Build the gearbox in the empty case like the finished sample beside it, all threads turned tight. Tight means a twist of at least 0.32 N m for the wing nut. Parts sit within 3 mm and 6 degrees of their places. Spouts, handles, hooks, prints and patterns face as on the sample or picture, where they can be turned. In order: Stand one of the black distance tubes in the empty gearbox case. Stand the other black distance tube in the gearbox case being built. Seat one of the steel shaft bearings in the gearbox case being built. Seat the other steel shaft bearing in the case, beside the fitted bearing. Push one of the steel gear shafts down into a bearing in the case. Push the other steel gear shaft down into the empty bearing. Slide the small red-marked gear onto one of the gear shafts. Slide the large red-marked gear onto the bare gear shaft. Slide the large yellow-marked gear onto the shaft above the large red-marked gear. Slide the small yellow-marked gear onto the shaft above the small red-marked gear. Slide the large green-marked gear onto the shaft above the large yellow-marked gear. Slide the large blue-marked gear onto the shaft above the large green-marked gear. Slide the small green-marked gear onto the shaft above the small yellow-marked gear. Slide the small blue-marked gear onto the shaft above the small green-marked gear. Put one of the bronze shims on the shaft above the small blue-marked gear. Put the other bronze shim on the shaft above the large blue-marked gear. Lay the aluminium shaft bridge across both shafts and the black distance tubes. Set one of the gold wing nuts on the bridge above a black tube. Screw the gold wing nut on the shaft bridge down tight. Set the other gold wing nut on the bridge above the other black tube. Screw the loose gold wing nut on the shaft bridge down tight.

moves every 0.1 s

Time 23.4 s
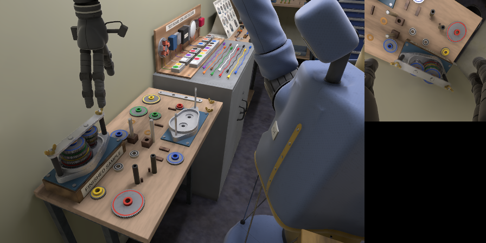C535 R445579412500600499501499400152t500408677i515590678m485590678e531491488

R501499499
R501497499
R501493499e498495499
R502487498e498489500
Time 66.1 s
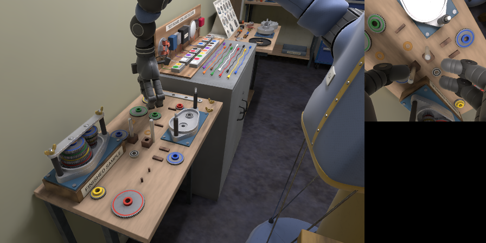C535 R469617447500600500542500409045t500465659i515532660m485533660e532499529

R471515460500493501500t500501500i500499500m500499500e473513459
R474525464499493501500t500504498i500497499m500496499e474519463
R479536471499495501500t500498500i500503501m500501501
R485544479500496501500
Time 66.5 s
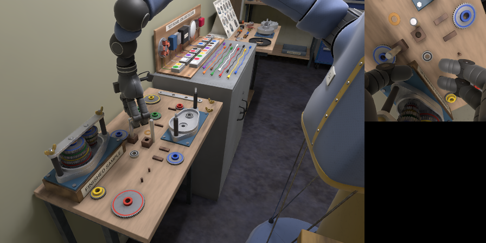C535 R458627432501600500551499414038t500469658i515529659m485530659e522506512

R492550488t500498501
R498550494e485534495
R501545498e489530500
R501536500e492524500
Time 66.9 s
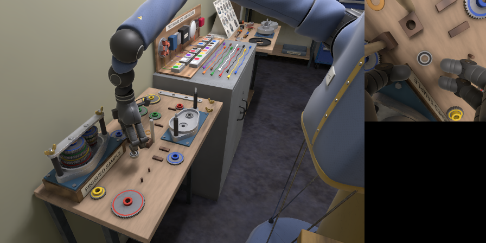C535 R455647428501600500552500415042t500467659i515531660m485531660e515519508

R501525500
R502515499
R501505499
hold
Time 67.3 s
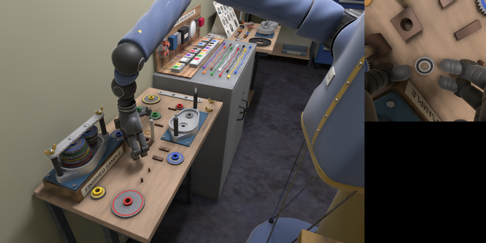C535 R455655428500600500552500415042t500467659i515531660m485531660e513524508

hold
hold
R501503499
R501506499500499501500
R501507499
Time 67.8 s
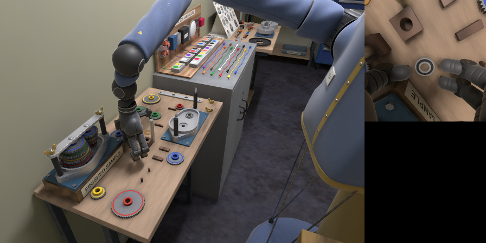C535 R455657428500600500553500415042t500467659i515531660m485531660e513525508

R501506499t500506500i500496500m500496500
R501505499t500507500i500495500m500495500
Rm500495500
R500500499t500503500i500495500m500495500
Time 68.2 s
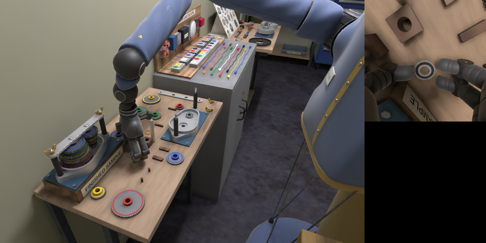C535 R455659428499600500553500415032t500473659i515527660m485527660e513526508

Ri500495500m500495500
Rt500502500i500495500m500495500
Rt500503500i500495500m500495500
Rt500504500i500495500m500495500
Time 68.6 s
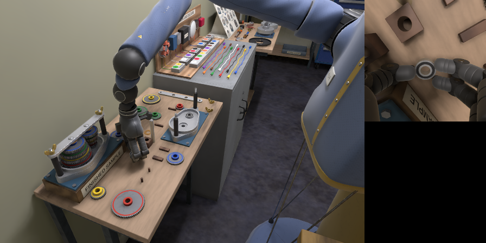C535 R455659428499600500553500415025t500474659i515522660m485522660e513526508

Rt500501499i500499500m500499500
Rt500504497i500497498m500497498
Rt500507495i500495497m500495497
Rt500508496i500494497m500494497
R501496499t500510496i500492497m500492497
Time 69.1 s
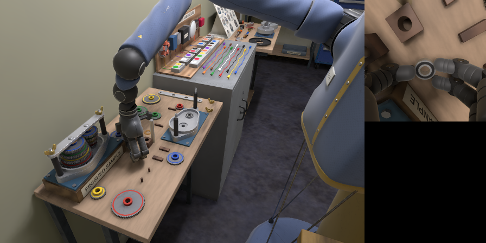C535 R455659428499600500553500415024t500474659i515521660m485521660e513526508

R501492499
R501486499
R501481499
R501472499e505484500
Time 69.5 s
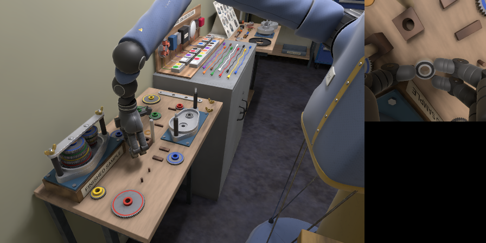C535 R455653429499600500553500415024t500475660i515521660m485521660e514523509

R501465499e507479500
R502462500e508478501
R505465502500499499500
R511468508500496499500
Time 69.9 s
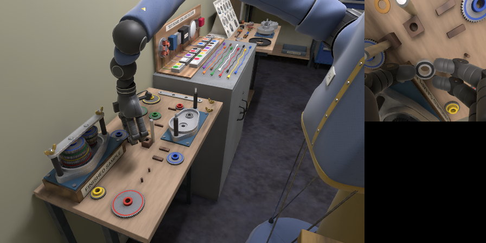C535 R456638429499600500554500416024t500475660i515521660m485521660e517513510

R520472516500492500500
R530474523500489500500
R536476528500487500500e524479534
R539480529500486500500e526480535
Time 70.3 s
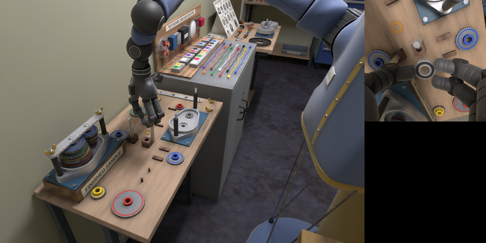C535 R469628440498600499568501426024t500475660i515521660m485521660e526504522

R541483530500485500500
R541488531500484499500
R542492532500484499500
R542499533500484499500e529496537
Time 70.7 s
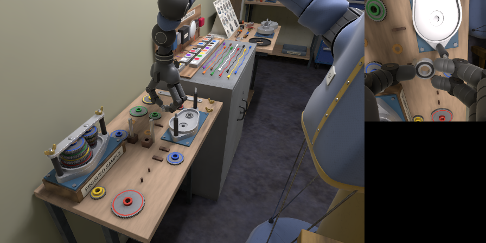C535 R485624452498600498581501442024t500475660i515521660m485521660e539498539

R540506532500485499500e527500535
R534514527500487499500
R527522520501490499500
R517532512501494499500
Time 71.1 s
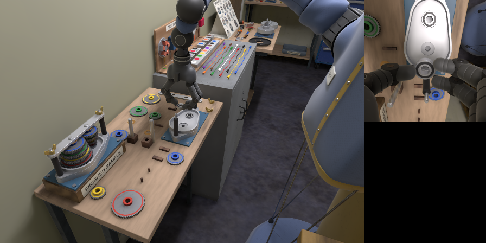C535 R499630464498600498591501459024t500475660i515521660m485521660e548500552

R509538505500497499500e491524507
R503538501500499500500e488524502
R501533499e488522500
R501523499e492517502
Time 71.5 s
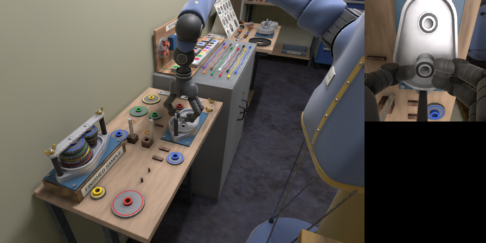C535 R501647466499600498592500461024t500475660i515521660m485521660e543509553

R501513499
R502505499
hold
hold
hold
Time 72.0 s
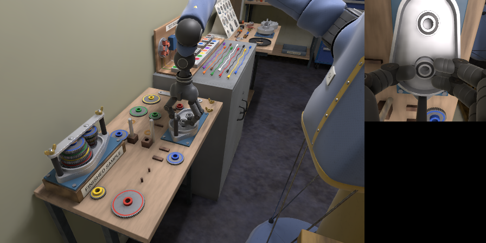C535 R501650466499600498592500461024t500475660i515521660m485521660e542512553

hold
R500501498501500500500
R500503498
R500504498
R500504499t500508496i500494498m500494498
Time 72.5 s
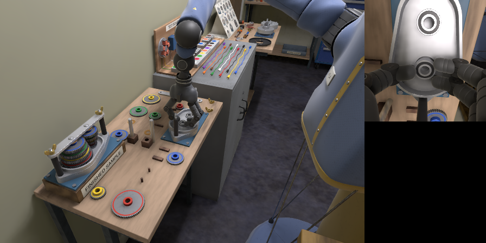C535 R501651465499600499592501461024t500475660i515521660m485521660e541513552

R501502499t500503499i500498499m500498499
Rt500499500i500501500m500501500
Rt500497500i500502500m500502500
Rt500496500i500504500m500504500
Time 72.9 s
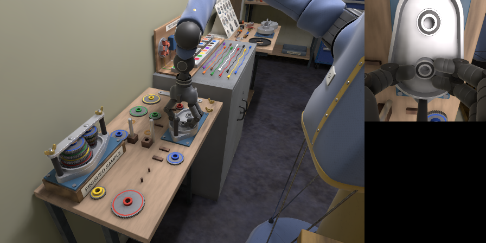C535 R501652466499600499592501461026t500474659i515522661m485522661e541513552

Rt500496500i500505500m500506500
R501499499t500498500
Rt500500499m500502499
hold
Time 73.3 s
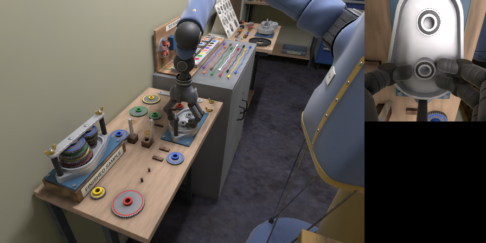C535 R501652466499600499592501461033t500471659i515527661m485527660e541513552

hold
Rt500501500
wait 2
R501495499
R501490499
R501483499
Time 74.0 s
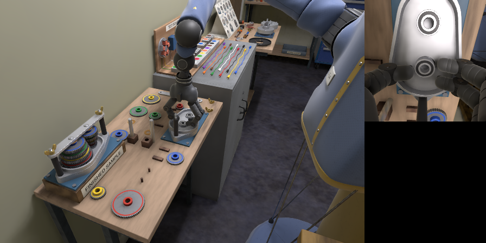C535 R501650466499600499592501461033t500472659i515527661m485527660e541512552

R500479499t500496500i500504499m500504500
R498481500t500491504i500513507m500513508
R494486501501500500500t500487512i500519517m500518517e503491498
R486491505t500482517i500514514e501494497
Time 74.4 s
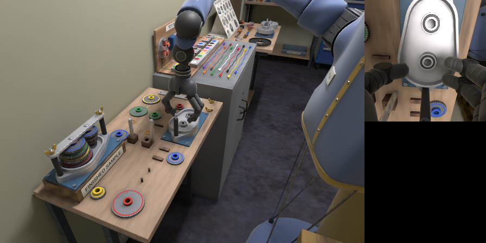C535 R499643466498600499592501461060t500460668i515543673m485543673e544508552

R478494508501501499500
R477499509501501499500i500504503m500505503
R479503508t500498501
R487505505
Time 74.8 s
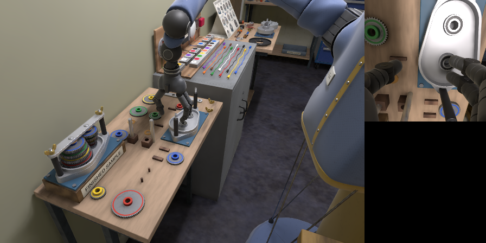C535 R490643470500600500592500460077t500449677i515549678m485549678e542508551

R495505502
R500505499
R501505498
R501506499
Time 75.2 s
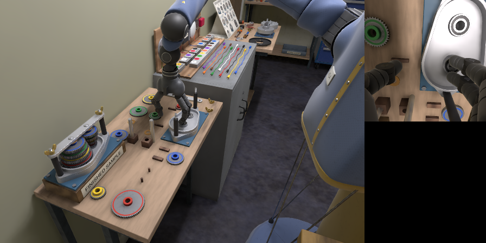C535 R489646471500600500592500460077t500450676i515549678m485549678e541510551

R502509499
R502511499e496506498
R501513499e495507498
R500513500501500501500i500501501m500501501
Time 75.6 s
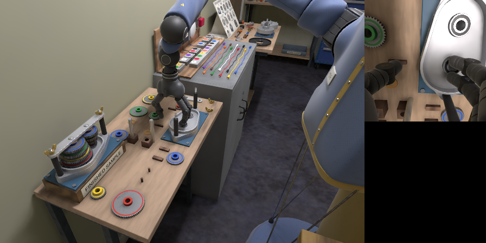C535 R490648470502600499592498461076t500450676i515548677m485548677e540511550

R500515500i500502502
Rm500501502
hold
Ri500502503m500501503
